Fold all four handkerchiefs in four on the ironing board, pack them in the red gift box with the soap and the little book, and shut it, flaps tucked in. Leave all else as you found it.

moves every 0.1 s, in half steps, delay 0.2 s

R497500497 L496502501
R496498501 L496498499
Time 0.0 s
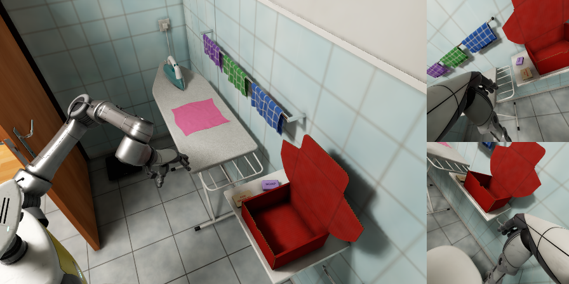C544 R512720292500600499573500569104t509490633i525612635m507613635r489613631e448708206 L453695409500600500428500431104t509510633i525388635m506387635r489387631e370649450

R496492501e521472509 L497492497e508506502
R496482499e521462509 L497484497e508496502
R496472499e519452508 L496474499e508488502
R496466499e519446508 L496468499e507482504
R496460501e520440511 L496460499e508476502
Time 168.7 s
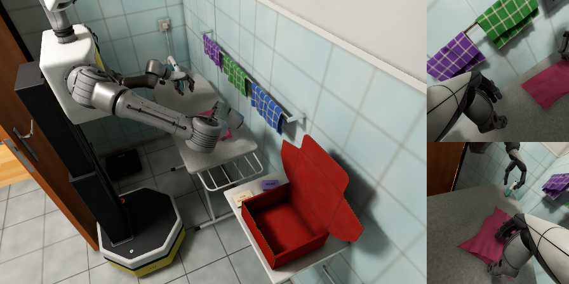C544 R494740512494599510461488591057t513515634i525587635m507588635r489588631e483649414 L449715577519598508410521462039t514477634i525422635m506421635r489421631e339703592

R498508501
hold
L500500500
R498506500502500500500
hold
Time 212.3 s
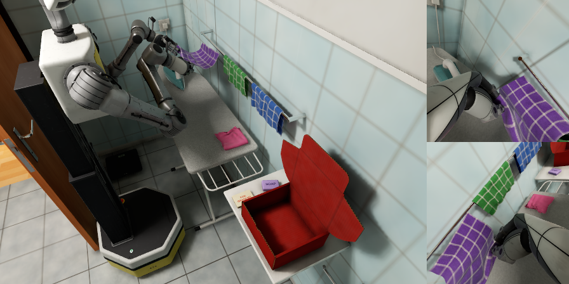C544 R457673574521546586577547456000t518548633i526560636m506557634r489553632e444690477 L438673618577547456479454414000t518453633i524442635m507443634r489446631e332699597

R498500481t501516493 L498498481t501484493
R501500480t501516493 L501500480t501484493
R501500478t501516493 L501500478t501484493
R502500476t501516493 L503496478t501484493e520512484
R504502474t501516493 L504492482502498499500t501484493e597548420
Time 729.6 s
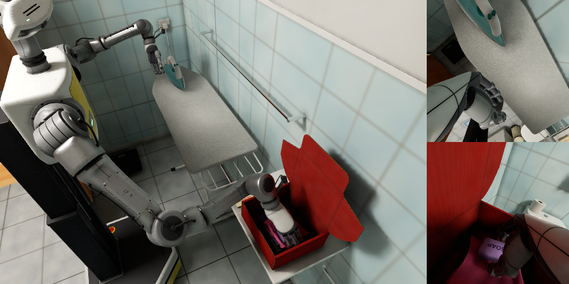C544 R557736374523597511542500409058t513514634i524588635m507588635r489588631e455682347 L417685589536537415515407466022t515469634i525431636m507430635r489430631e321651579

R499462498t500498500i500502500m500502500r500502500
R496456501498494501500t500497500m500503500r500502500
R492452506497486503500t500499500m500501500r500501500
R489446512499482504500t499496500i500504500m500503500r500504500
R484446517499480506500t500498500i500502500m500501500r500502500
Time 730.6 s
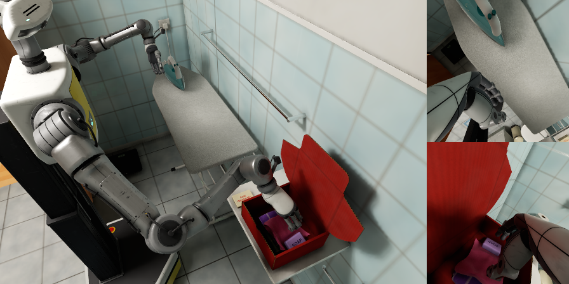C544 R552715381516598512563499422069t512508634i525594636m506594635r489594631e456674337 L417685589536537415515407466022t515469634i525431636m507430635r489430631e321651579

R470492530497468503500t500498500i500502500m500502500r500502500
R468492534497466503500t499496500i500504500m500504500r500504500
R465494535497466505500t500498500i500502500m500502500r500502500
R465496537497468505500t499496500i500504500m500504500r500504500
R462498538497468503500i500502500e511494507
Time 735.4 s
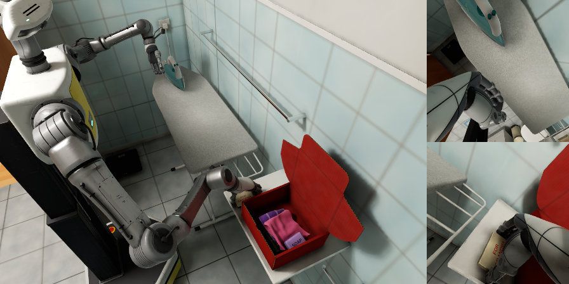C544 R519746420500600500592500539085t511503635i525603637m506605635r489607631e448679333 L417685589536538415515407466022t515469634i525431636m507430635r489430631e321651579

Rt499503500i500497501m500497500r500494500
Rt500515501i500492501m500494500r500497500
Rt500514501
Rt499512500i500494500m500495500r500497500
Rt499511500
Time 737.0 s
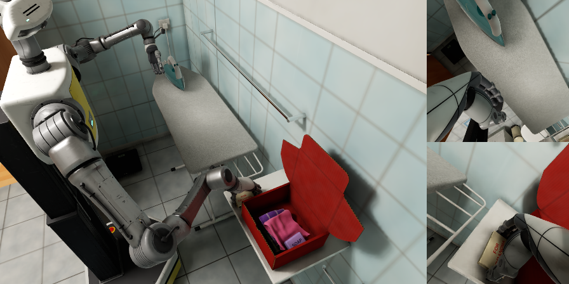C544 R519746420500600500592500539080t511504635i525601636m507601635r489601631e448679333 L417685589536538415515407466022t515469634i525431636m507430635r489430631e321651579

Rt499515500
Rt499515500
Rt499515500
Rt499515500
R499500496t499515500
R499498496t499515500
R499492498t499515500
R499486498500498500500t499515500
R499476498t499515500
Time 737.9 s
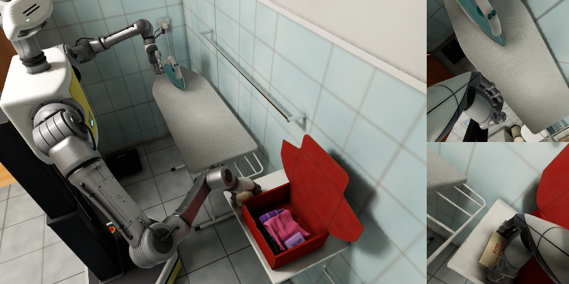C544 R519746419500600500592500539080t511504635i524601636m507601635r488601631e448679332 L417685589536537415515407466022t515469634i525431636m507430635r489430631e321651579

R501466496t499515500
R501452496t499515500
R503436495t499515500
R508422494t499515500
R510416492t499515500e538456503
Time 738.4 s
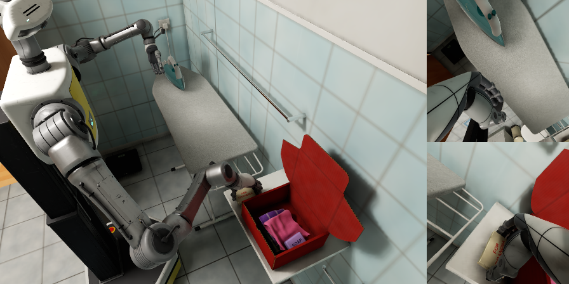C544 R519734419500600500592500539080t511504635i524601636m507601635r488601631e450673329 L417685589536537415515407466022t515469634i525431636m507430635r489430631e321651579

R513424489t499515500e536456502
R519440482500498500500t499515500
R528454468t499515500
R540464450500496500500t499515500
R550474436t498515500
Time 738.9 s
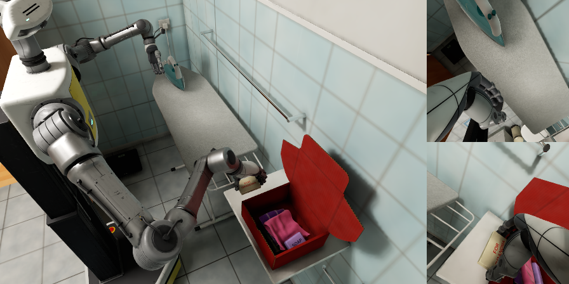C544 R524716416500600500591500540080t511504635i524601636m507601635r488601631e455662325 L417685589536537415515407466022t515469634i525431636m507430635r489430631e321651579

R554482428502496500500t498515500
R554492426t498515500
R556502427500498500500t498515500
R556512427500496500500t498515500i500492501
R554518428t498515500
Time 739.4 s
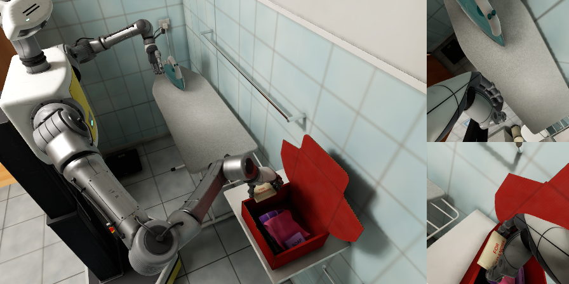C544 R537712400500600500590500543080t511504635i524601636m507601635r488601631e456651318 L417685589536538415515407466022t515469634i525431636m507430635r489430631e321650579

R546524433500498498500t498515500
R537530445500498498500t498515499i500492500r501498500e518502519
R524544458500498498500t498515499
R515560473499498498500t498515500
R506570483498498500500t498515500
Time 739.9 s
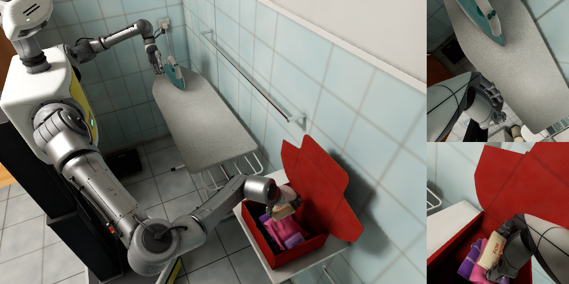C544 R550720384500600501589500546080t511504634i525600636m507600635r489601631e457649318 L417685589536538415515407466022t515469634i525431636m507430635r489430631e321651579

R502562490500498500500t498515501i499493501
R499548496t498515501
R499536498t498515500
R497528497t500516500i499492501m500493500r499497500
R497520495t500516500i499492500
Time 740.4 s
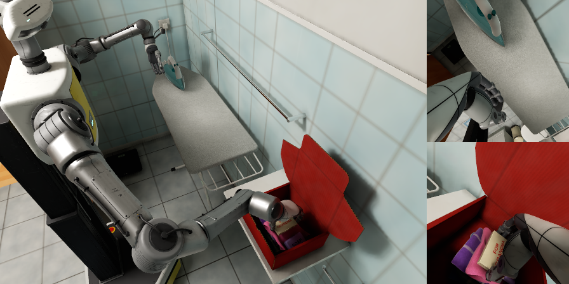C544 R551734382499600500588500547080t511504635i525600636m507600635r489601631e457656322 L417685589536538415515407466022t515469634i525431636m507430635r489430631e321651579

R499514496t500516500
R499510498t500516500r500497501
Rt500516500
Rt500516500
Rt500516500r500498500
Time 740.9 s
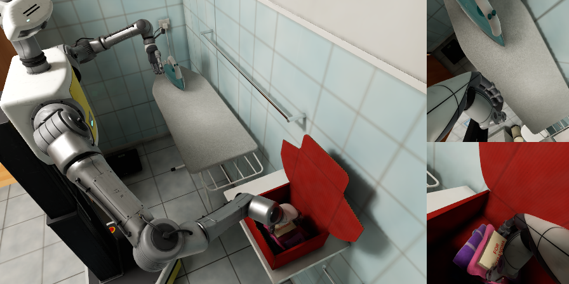C544 R551737382500600500588500547080t511503635i525600636m507600635r488600632e457658323 L417685589536538415515407466022t515469634i525431636m507430635r489430631e321651579

Rt500517500i500492501
Rt500517500
Rt500517500
Rt500516500
Rt500516500
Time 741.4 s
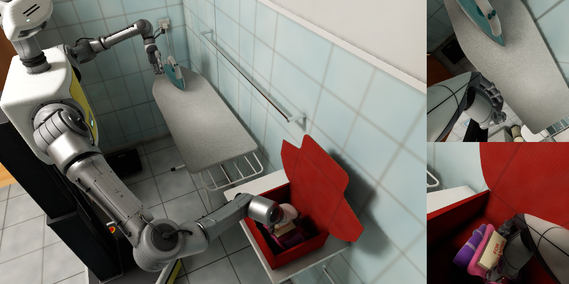C544 R551737382500600500588500547080t511503634i525600636m507600635r489600631e457658323 L417685589536537415515407466022t515469634i525431636m507430635r489430631e321651579

Rt500516500
Rt500517500
Rt500517500
Rt500517500
Rt500516500
Rt500516500
Rt500517500
R499502496t500517500
Rt500517500
Rt500515500i499493500m500494500
R497502497t500508500i500497500m500498500r501500500
Rt499498500i500503500m500503500r500504500
R497502497500500498500t499495500i500505500m500505500r500505500
Rt499495500
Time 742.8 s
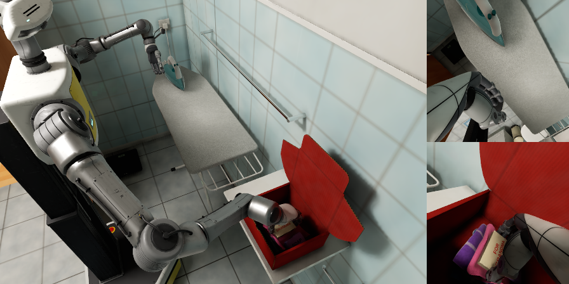C544 R551737382500600500588500547084t511502634i525602636m507602636r489602632e457658323 L417685589536537415515407466022t515469634i525431636m507430635r489430631e321651579

Rt499494499i500504499m500505499r500504500
Rm500503500
Ri500502500
Rt500499500r500501500
hold
R499496496i500501500m499501500r500501500
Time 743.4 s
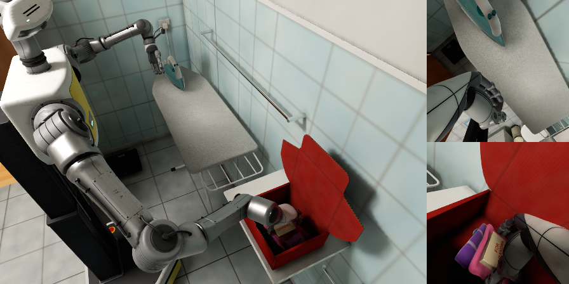C544 R551738382501600500588499547096t509495633i525607635m507607635r489607632e456659323 L417685589536538415515407466022t515469634i525431636m507430635r489430631e321651579

R499490496
R501480496t500499500m500501500r500501500
R501470496
R502464492498498500500
R503466488496498499500
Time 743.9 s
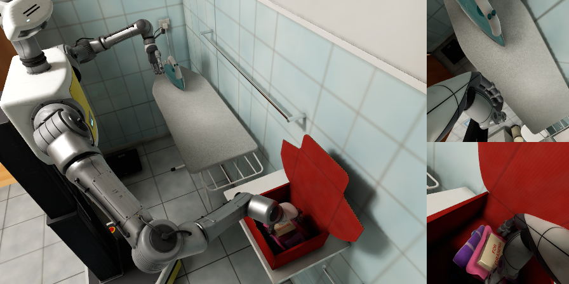C544 R552732381501600500588499548098t509494634i525608635m507608635r489609632e456656322 L417685589536537415515407466022t515469634i525431636m507430635r489430631e321651579

R508470485495496497500
R512474482493496496500
R513480480493496496500
R508488485
R503494488
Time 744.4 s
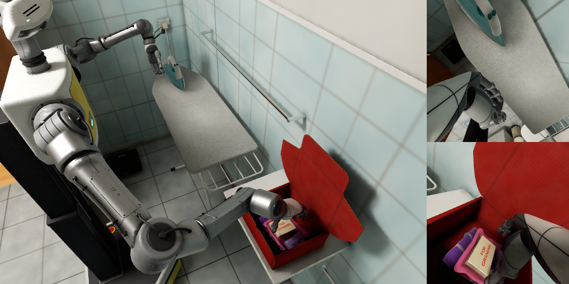C544 R554725378503600495586500550098t509494634i525608635m507608635r489609632e458651320 L417685589536538415515407466022t515469634i525431636m507430635r489430631e321651579

hold
hold
R499502498
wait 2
R507502489
R513504478t500502500i500498500m500499500r500499500
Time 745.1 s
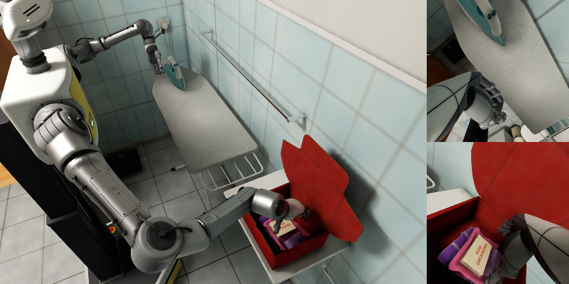C544 R555725377504600494586500550098t509494634i525608635m507608635r489609632e458650320 L417685589536538415515407466022t515469634i525431636m507430635r489430631e321651579

R524510467502496500500t500504501
R530518460504496501500t500509502i500495501m500497500r500498500
R527526465503496503500t500501500i500499500m500498500
R518532477t500503500i500498500m500499500r500498500
R509538488t499496499i500501500m500499500r500499500
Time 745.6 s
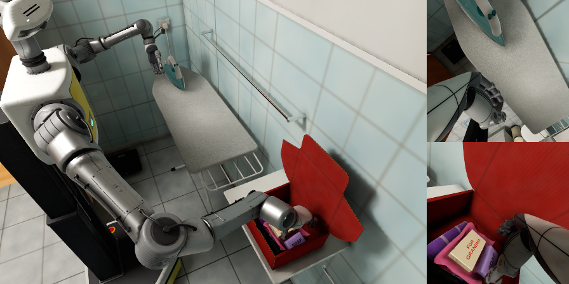C544 R562729369502600496585500553090t510499635i525605636m507606635r489607632e461649323 L417685589536538415515407466022t515469634i525431636m507430635r489430631e321651579

R504544491t500499500i499500500
R501542494t500506501i500496501m500497500
R499534496t500499500i500501500m500499500
R499528498t500505500i500498500m500498500
R499524496t500510500i500495500m500497500
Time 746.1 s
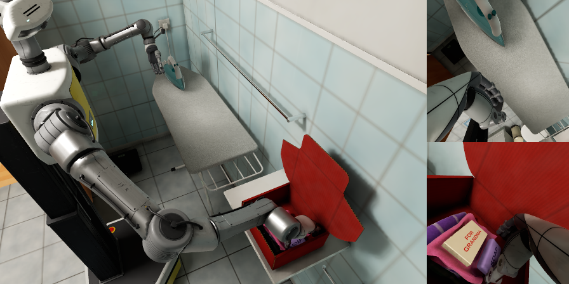C544 R563738368502600496585500553086t510501635i525603636m507604635r489606632e462655328 L417685589536538415515407466022t515469634i525431636m507430635r489430631e321651579

R499518498t500515501i500492501m500496500
R499514498t499493499i500504499m500502500
R499510498t498486498m500504500
Ri500506499e513500522
Rt499496499i500502500
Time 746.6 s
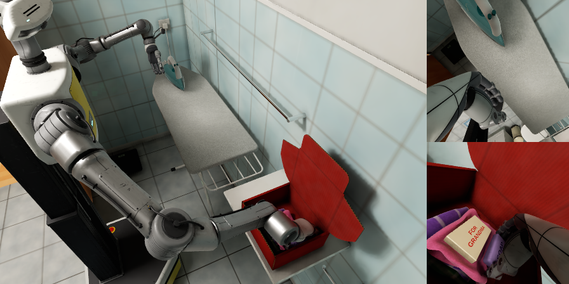C544 R563743368502600496585500553090t510498634i525604635m507604635r489606632e463657330 L417685589536538415515407466022t515469634i525431636m507430635r489430631e321651579

hold
R497502497502500500500t500501500i500499500
Rt500501500
hold
hold
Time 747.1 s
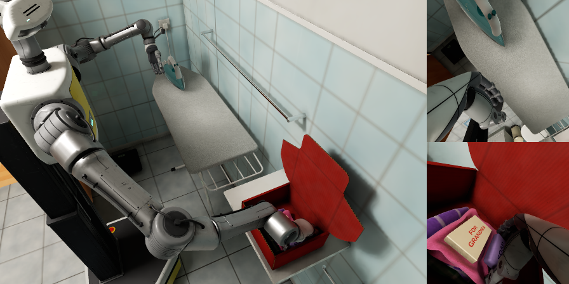C544 R563742368502600497585500553091t510497634i525604635m507605635r489606632e463656330 L417685589536537415515407466022t515469634i525431636m507430635r489430631e321651579

hold
R497504497
R499508498
R499512498r500499500
R499510498
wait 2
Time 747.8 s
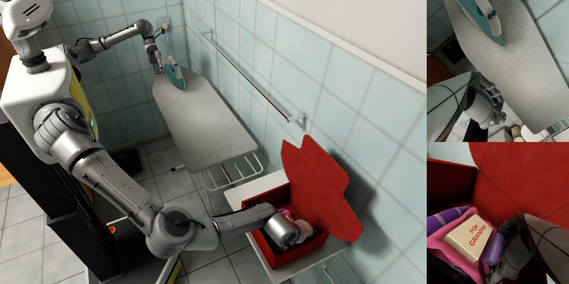C544 R563744368502600497585500553091t510497634i525604635m507605635r489605632e463657331 L417685589536538415515407466022t515469634i525431636m507430635r489430631e321651579

R499502498t500502500i500498500m500499500r500499500
Rt500504501r500496500
Rt500511501i500495501m500497500r500494500
Rt501517501i500491501m500495500r500495500
Rt500517500i500491501m500495500
Rt500513499i500492500m500494500r500496500
Rt500511499i500492500m500495500r500495500
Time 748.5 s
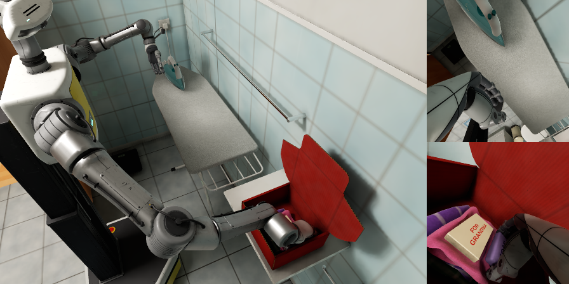C544 R563744368502600497585500553072t512510635i525598636m507600635r489599632e463657331 L417685589536538415515407466022t515469634i525431636m507430635r489430631e321651579

Rt500512499i499490500m500494500r500498500
Rt500514499i499490500m500494500r500498500
Rt500515499r500498500
Rt500515499i500490500
Rt500515498
Rt500515498
Rt500516498i499489499m500494499
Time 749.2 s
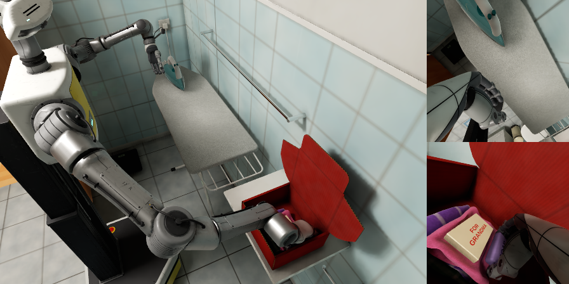C544 R563744368502600497585500553070t512510634i525596636m507597636r489597631e463657331 L417685589536538415515407466022t515469634i525431636m507430635r489430631e321651579

Rt501517499m500493499r500498500
Rt501517499i499488500
Rt501518499i499488500m500493500r500498500
Rt501518499
Rt501518499r500498500
Rt501518499
Rt501518498
Rt501518498r500498500
Rt501518499
Rt501518499
Rt501518499
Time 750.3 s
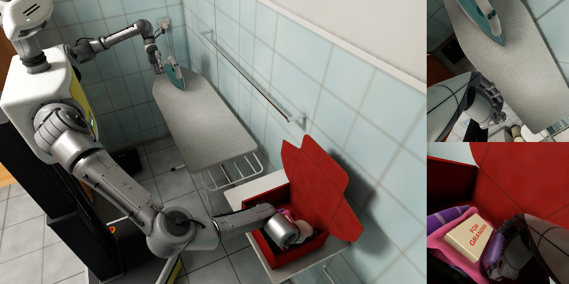C544 R563744368502600497585500553070t512509634i525595636m507596636r489597631e463657331 L417685589536538415515407466022t515469634i525431636m507430635r489430631e321651579

R497500497t501519499
R497496497t501519499
R497488497t501519499
R498478500t501519498
R496474499t501519498
R494470501498500500500t501519498
R493472503494500499500t501519499
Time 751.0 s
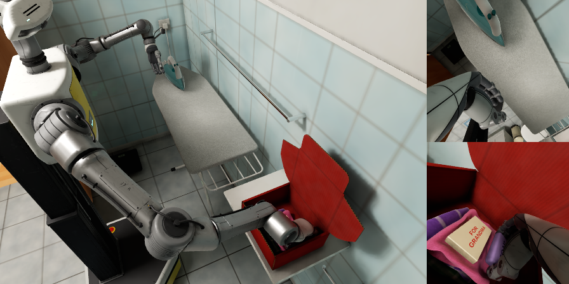C544 R563740369502600497585500553070t512509634i525595636m507596636r489597631e463655329 L417685589536538415515407466022t515469634i525431636m507430635r489430631e321651579

R493472504490500498500t501519499
R492474506488500499500t501519499
R490472508488500497500t501519498
R489474510488502497500t501519498
R490480506490502498500t501519498
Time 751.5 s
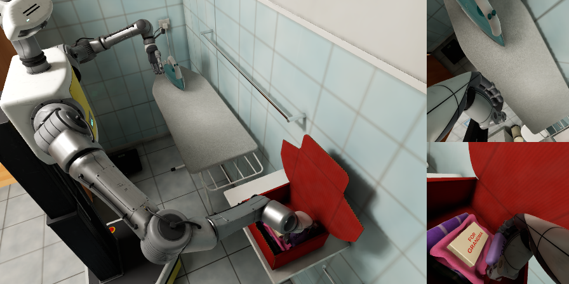C544 R561733370504599488585503553070t512509634i525595636m507596636r489597631e461652325 L417685589536537415515407466022t515469634i525431636m507430635r489430631e321651579

R493488504494500499500t501519499
R496494501t501519499
Rt501519499
R499500498500500500500t501519498
Rt501519498
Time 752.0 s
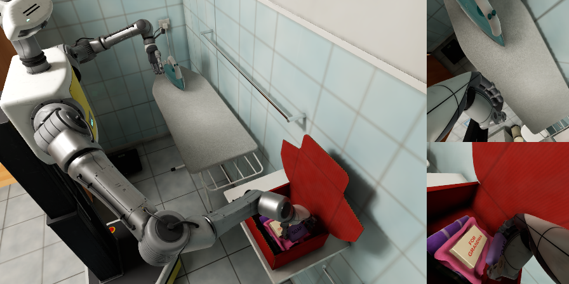C544 R560729372505598483585505552070t512509634i525595636m507596636r489597631e461651324 L417685589536538415515407466022t515469634i525431636m507430635r489430631e321651579

Rt501519498
R494500501498500500500t501519499
R490500506496500501500t501519499
R486500515492500500500t501519499
R482498523486500499500t501519498
R478500526484500500500t501519498
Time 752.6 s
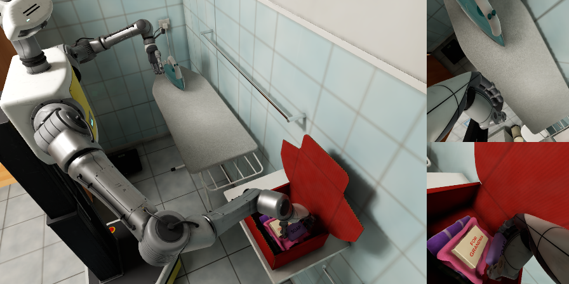C544 R558729374505598479585507552070t512509634i525595636m507596636r489597631e461652324 L417685589536538415515407466022t515469634i525431636m507430635r489430631e321651579

R477502528484500500500t501519498
R480504526484500500500t501519499
R482504525485500501500t501519499
R483512521488500499500t501519499
R485522513492500500500t501519499
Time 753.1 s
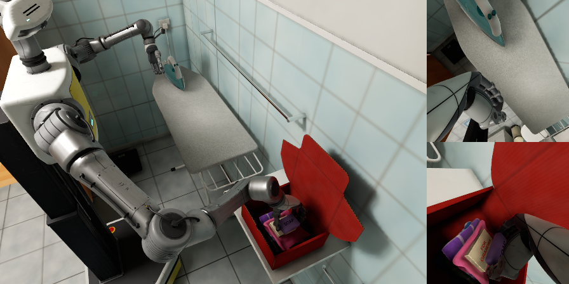C544 R553729380505594465585514550070t512509634i525595636m507596636r489597631e463654328 L417685589536538415515407466022t515469634i525431636m507430635r489430631e321651579

R490522506496500501500t501519498
R496516501t501519498
R499512498t501519498
R499512498t501519499
R499510498t501519499
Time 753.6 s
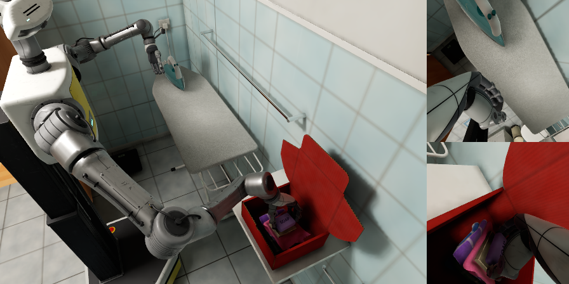C544 R552734383505592461585517549070t512509634i525595636m507596636r489597631e463657331 L417685589536538415515407466022t515469634i525431636m507430635r489430631e321651579

Rt501519499
R497504497t501519498
Rt501519498
Rt501519498
Rt501519499
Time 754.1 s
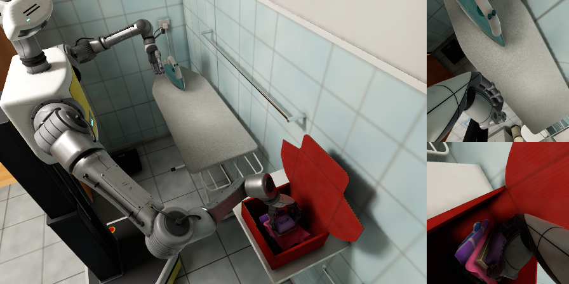C544 R551735383505592461585516549070t512509634i525595636m507596636r489597631e463658331 L417685589536538415515407466022t515469634i525431636m507430635r489430631e321651579

Rt501519499
Rt501519499
Rt501519498
Rt501519498
Rt501519498
Rt501519499
Rt501519499
Rt501519499
Rt501519498
R500502498t501519498
R501504496t501514499i499491500m500495499
Rt500505500i500497500m500498500r500499500
R499504498t500500501i500501500m500501500r500501500
R499504498t500500501
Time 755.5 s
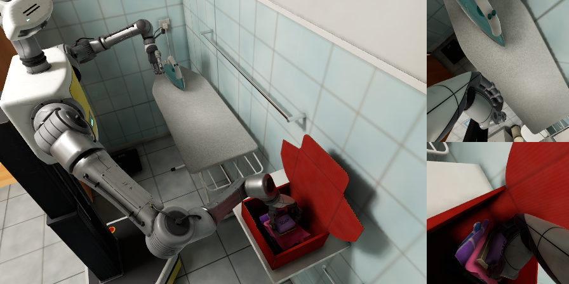C544 R552735383505592461585517549071t512508634i525595636m507596635r489596631e463658331 L417685589536538415515407466022t515469634i525431636m507430635r489430631e321651579

Rt500501500
Rt500500499r500501500
Rt500497499i500504500m500504500r500504500
Rt499496500i500505500m500505500
Rm500503500r500502500
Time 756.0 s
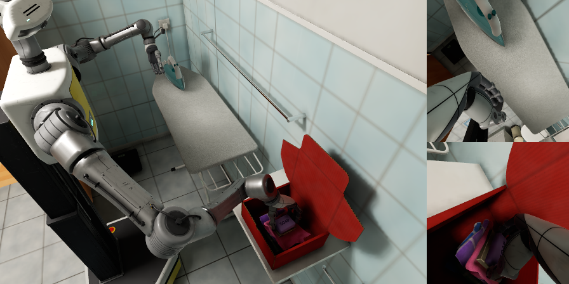C544 R552736383505592461585516549075t511506634i525597636m507598636r489599631e463659332 L417685589536538415515407466022t515469634i525431636m507430635r489430631e321651579

Rt500498500i499500500m499500500r500499500
Rt500498500i500501500m499500500r500501500
Ri500501500
Rt500498500m500501500r500502500
Rt500498500i500501500
R499498498t500498500i500501500m500502500r500502500
